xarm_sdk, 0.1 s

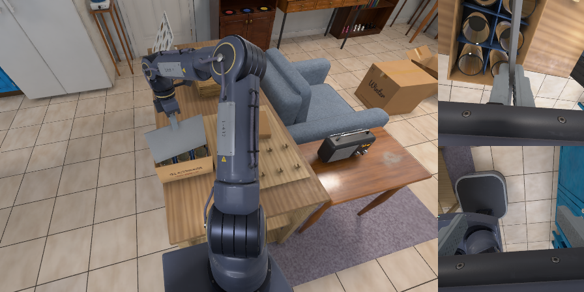R 370 -317 595, 0 0 -100, 0 -100 0, 110. L -37 642 265, 5 -19 -98, 22 -96 20, 5. Base. Head 76 52. Camera -11 75 829, 15 60 -79, 97 -25 0
right.set_servo_cartesian([369.9, -316.7, 594.7, -180.0, 0.1, 0.0])
right.set_gripper_position(850)
left.set_servo_cartesian([-37.0, 642.0, 264.6, 168.6, -0.3, 13.1])
left.set_gripper_position(38)
base.move(0.0, 0.0, 0.0)
head.move(75.7, 51.6)

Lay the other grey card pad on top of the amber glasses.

right.set_servo_cartesian([370.0, -317.3, 594.6, -180.0, 0.1, 0.0])
left.set_servo_cartesian([-37.1, 637.5, 256.7, 167.7, -0.2, 12.2])
left.set_gripper_position(2)
base.move(0.1, 0.0, 0.0)
